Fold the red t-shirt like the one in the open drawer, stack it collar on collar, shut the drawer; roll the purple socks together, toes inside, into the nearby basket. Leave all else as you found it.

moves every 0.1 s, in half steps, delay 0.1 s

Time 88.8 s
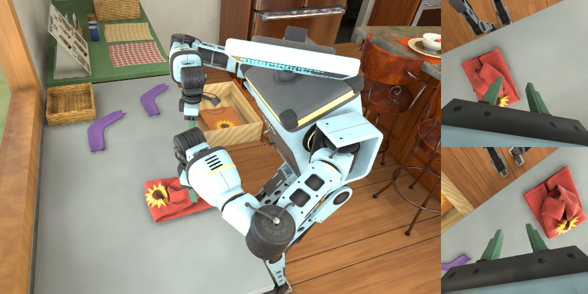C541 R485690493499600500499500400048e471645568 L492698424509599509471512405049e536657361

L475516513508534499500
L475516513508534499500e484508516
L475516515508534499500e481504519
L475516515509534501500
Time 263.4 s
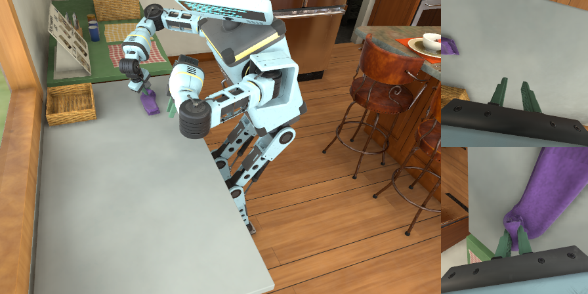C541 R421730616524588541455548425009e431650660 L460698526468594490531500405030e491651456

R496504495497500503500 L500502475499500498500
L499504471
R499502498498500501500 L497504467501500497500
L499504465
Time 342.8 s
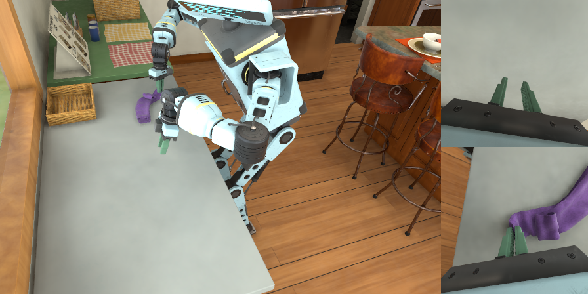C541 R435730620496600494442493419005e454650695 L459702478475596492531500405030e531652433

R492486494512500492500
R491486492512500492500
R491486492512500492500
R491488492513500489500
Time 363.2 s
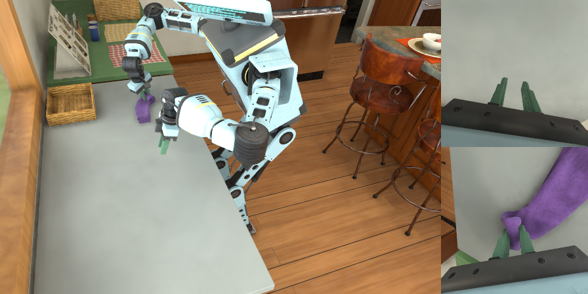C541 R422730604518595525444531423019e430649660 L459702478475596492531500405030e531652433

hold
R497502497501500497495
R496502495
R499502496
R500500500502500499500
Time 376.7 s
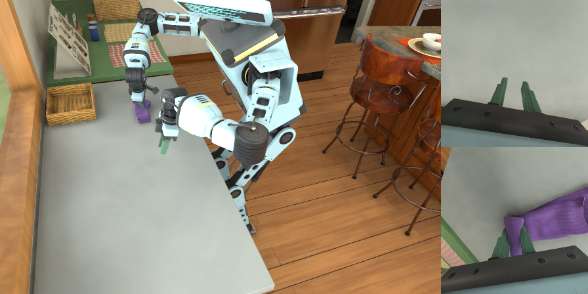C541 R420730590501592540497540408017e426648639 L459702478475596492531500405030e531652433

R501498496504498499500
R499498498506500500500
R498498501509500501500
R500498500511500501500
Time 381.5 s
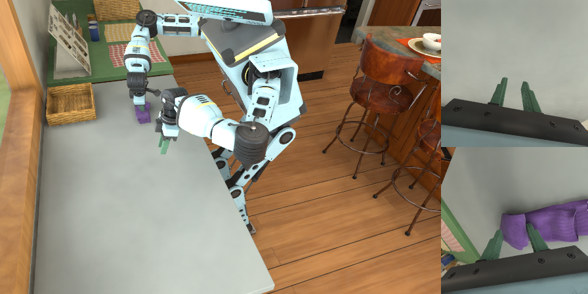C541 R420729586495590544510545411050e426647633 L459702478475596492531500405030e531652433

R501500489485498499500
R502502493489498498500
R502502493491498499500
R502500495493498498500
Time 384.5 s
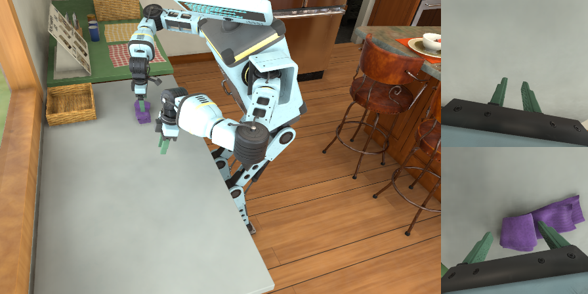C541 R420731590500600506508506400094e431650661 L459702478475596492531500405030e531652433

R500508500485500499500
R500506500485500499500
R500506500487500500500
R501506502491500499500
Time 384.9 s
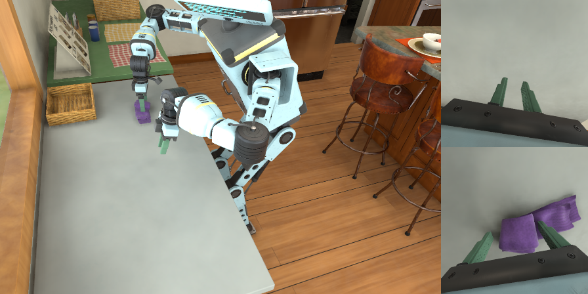C541 R420732590500600494508494400094e433652666 L459702478475596492531500405030e531652433

R500504500493500498500e505496513
R500504500494500500500
hold
hold
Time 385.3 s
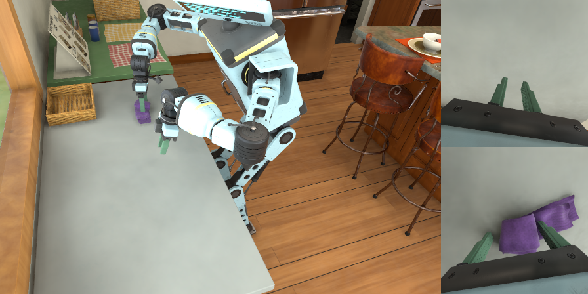C541 R420733590501599489508489401094e434652668 L459702478475597492531500405030e531652433

hold
R499500496499502498490
R497500492497502499482
R497500492
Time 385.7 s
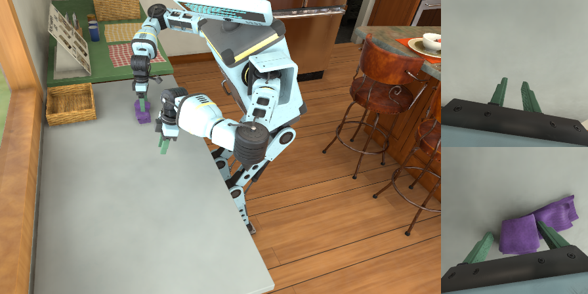C541 R420733590501599489507488401079e433653668 L459702478475596492531500405030e531652433

R498500494502500499495
R499498496504500501500
R499496496507500502496
R499496498509500501500
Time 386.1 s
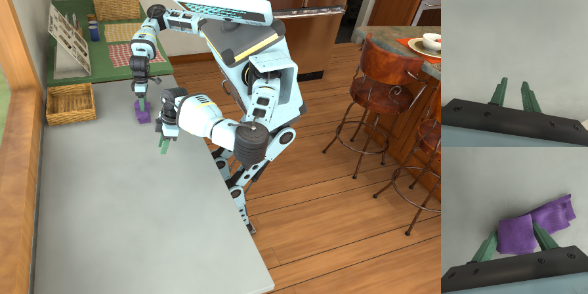C541 R420733589501600490507490401067e432652666 L459702478475596492531500405030e531652433

R499496498511500501497
R501498497511500501500
R501498497509500501497
R499496498509500501500
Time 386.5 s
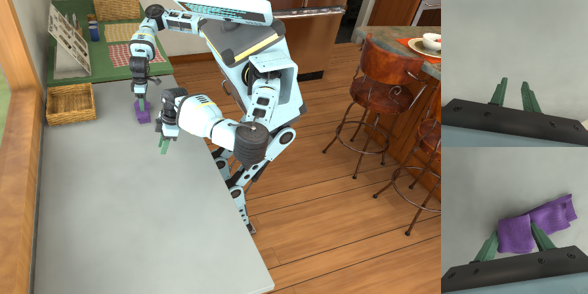C541 R420732588500600498507498400061e431651661 L459702478475596492531500405030e531652433

R499496498511500501497
R499498498511500501500
R499498498511500501500
R501498497511500501500
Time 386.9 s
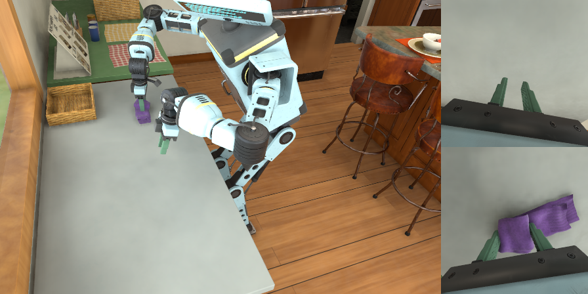C541 R420731588500600505507505400059e429650657 L459702478475596492531500405030e531652433

R501496497511500501497
R499496498509500501496
R499498496509500501500
R501498497510500499500
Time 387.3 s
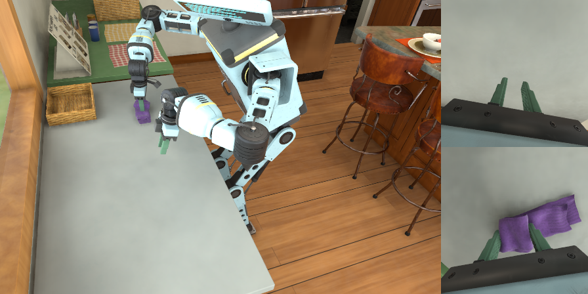C541 R420731587499599513507513401055e428649652 L459702478475596492531500405030e531652433

R501496497510500499497
R499498498511500501500
R499498496511500501497
R499498496511500501500
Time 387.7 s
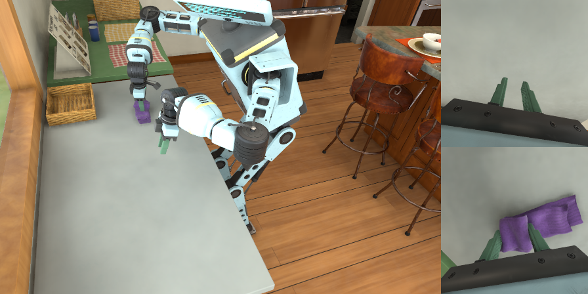C541 R420730586499598521507521402049e427649647 L459702478475596492531500405030e531652433

R501498496509500501500
R501498497509500501500
R499498498511500501496
R499498498511500501500
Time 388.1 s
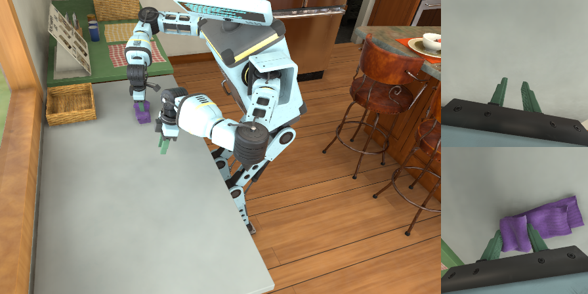C541 R420730586499596528506528404045e426649642 L459702478475596492531500405030e531652433

R501498496511500501496
R501498496511500501500
R500498494509498501493
R500500494509498501500
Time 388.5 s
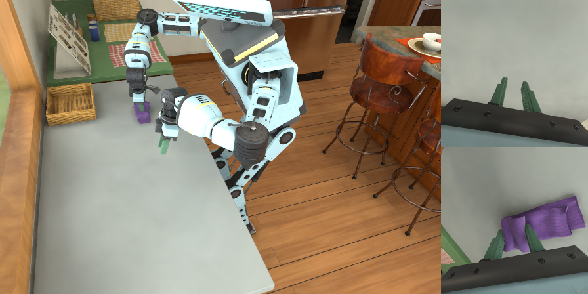C541 R420729585498593536506536407035e426648636 L459702478475596492531500405030e531652433

R500500494509500501493
R500500494
R500500494502500499493
R502502493
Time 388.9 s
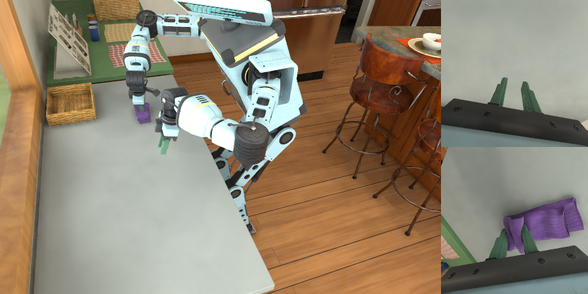C541 R420729583497591540506540409021e426649632 L459702478475596492531500405030e531652433

R501502491
hold
hold
hold
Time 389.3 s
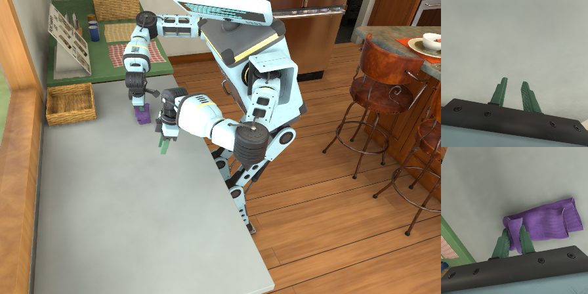C541 R420730582498591541507541409020e426649631 L459702478475596492531500405030e531652433

R501500502500500500507
R501500504498500501500
R500500506496500501512
R499500509492500501500
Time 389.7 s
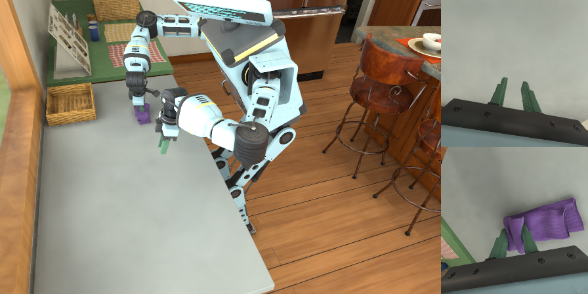C541 R421730583497592539507539408036e426649633 L459702478475596492531500405030e531652433

R499500509489500499507
R499502509489500499500
R501502508487500500505
R501502508485500499500
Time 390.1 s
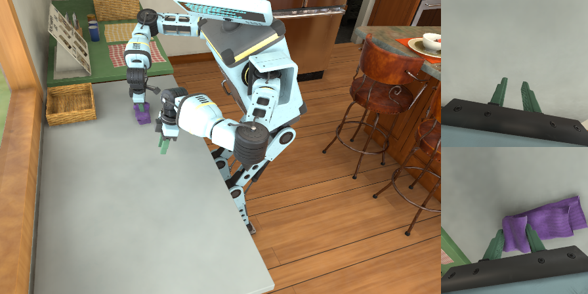C541 R420730585497595531507531405048e426649640 L459702478475596492531500405030e531652433

R500502506485500499504e504494537
R500504506485500499500
R499502504485500499503
R499504504485500499500
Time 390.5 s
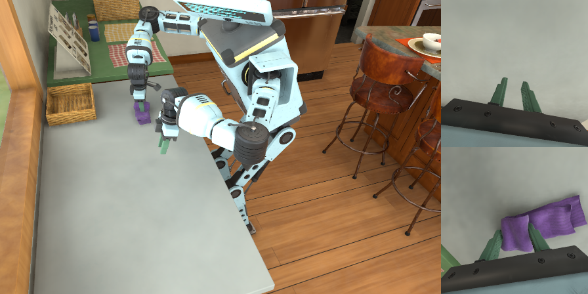C541 R420730586498598520507520402055e427648648 L459702478475596492531500405030e531652433

R499504504485500499504
R499504504485500499500
R501504504485500499503
R501504504485500499500
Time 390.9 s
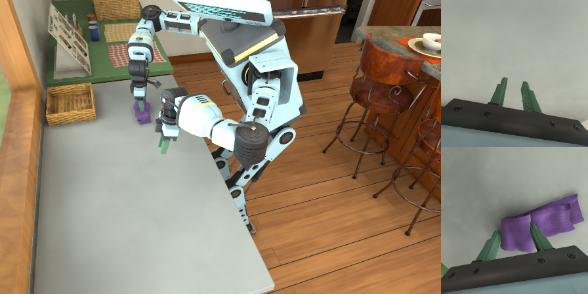C541 R420731587499600508507508401062e429650655 L459702478475596492531500405030e531652433

R499504504485500499505
R499504504485500499500
R501504504485500499505
R501504502485500499500
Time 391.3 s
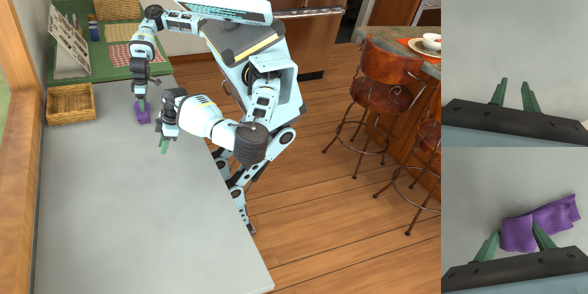C541 R420732588500600497507497400072e431651663 L459702478475596492531500405030e531652433

R499504503485500499505
R499502504487500498500
R501502504491500499503
R501502502494500500500
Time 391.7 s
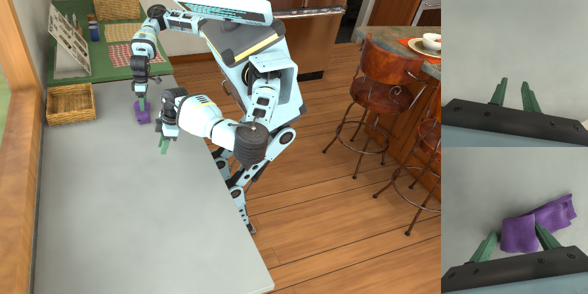C541 R420733589501599487507487401080e434653668 L459702478475596492531500405030e531652433

R500502500494500500500
hold
hold
hold
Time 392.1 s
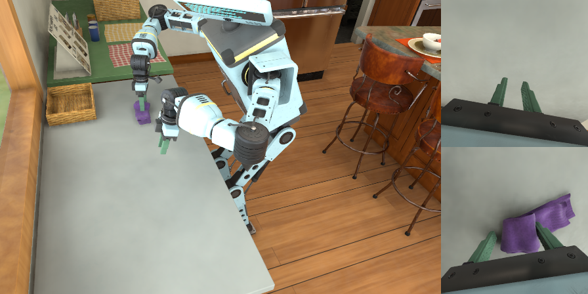C541 R420733589501599484507484402080e434653670 L459702478475596492531500405030e531652433

R500500500500500500503
hold
R500498500497500499505
R499496498
R499494496496500499500
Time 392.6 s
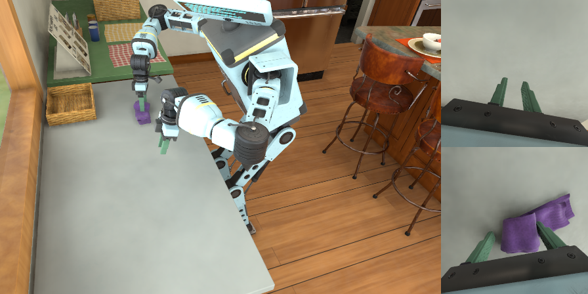C541 R420732589501599483507483402086e435653670 L459702478475596492531500405030e531652433

R499492496494500500500
R501488497493500498500
R499484498493500498500
R498480501492500501503
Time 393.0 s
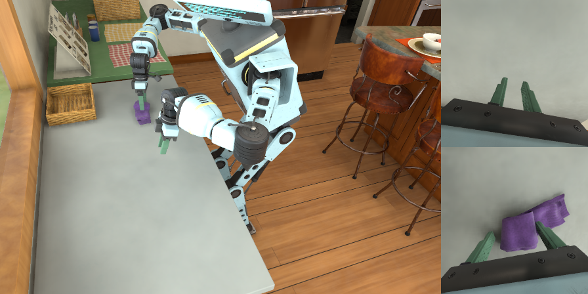C541 R420730588502598479507479403086e436653672 L459702478475596492531500405030e531652433

R501480502492500501500
R501482502491500499500
R499486503491500499500
R499492504491500499496
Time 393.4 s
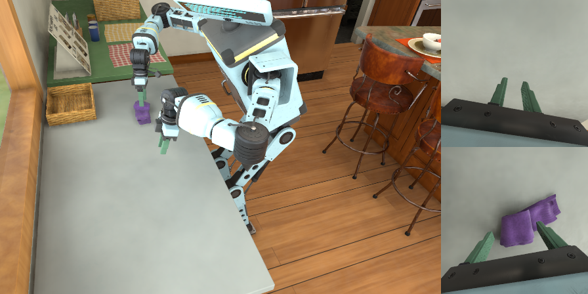C541 R420726588502596473507473404089e438652677 L459702478475596492531500405030e531652433

R500496506491500499500
R500496506491500499493
R500498506491500499500
R501498508492500501493
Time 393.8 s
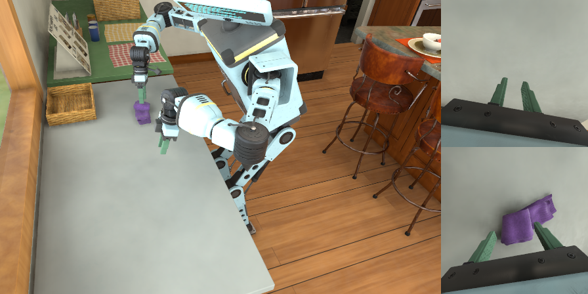C541 R420725590503594466507466406078e441653681 L459702478475596492531500405030e531652433

R499498509492500501500
R499498509491500499491
R499504509491500499500
R501508508493500498492
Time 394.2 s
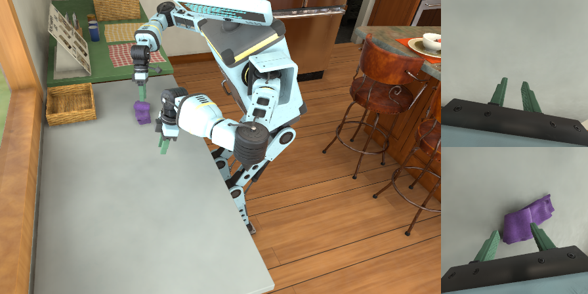C541 R419724592503592460507460409062e444654685 L459702478475596492531500405030e531652433

R501514508496500499500e508500510
R500520506496500499496e503500503
R499520504498500501500e499502498
R501518502503500501500e496504495
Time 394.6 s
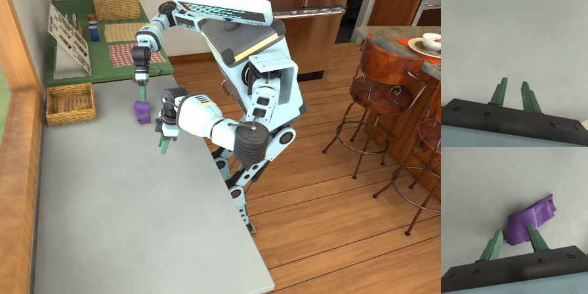C541 R420728593504590457506457410050e445655686 L459702478475596492531500405030e531652433

R499512498504500501500e496508493
R499512498506500500500e492504490
R499512498509500501500
R500510500509500501497
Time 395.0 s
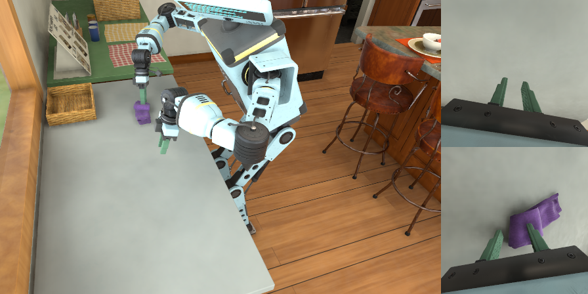C541 R419731593503592460507460409050e443655683 L459702478475596492531500405030e531652433

R500508500506500500500
R501508497504500499500
R501506497502500499500
hold
